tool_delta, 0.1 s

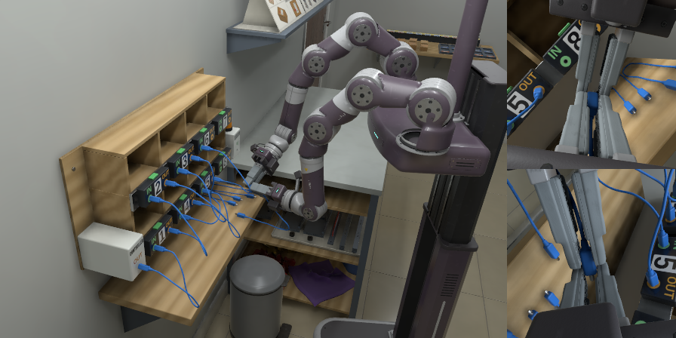R 10 788 1321, -56 58 -59, -41 -81 -42, 14. L 32 790 1295, -80 8 60, 40 81 42, 12. Base. Camera 902, 2 48 88, 100 -3 0

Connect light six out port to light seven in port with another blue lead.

R500500501500500500520 L500500500500500500488 B500500500
